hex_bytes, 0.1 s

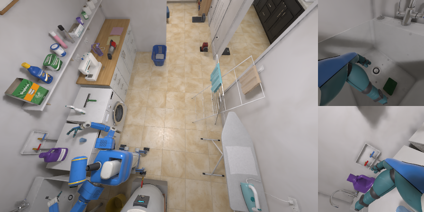R -1156 1290 172, -34 -15 -93, -93 21 31, 96, tips 15 -12 123, 21 106 124, 4 106 125. L -1253 1502 -512, -34 87 36, 33 -25 91, 96, tips 16 12 123, 21 -105 124, 4 -106 125. Base. Camera 2363, -5 92 38, 100 5 0

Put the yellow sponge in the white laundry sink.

7FB8027FF80080080000080080080080080080080080080088084F6FB800800800000800800800800800800800800800800800800
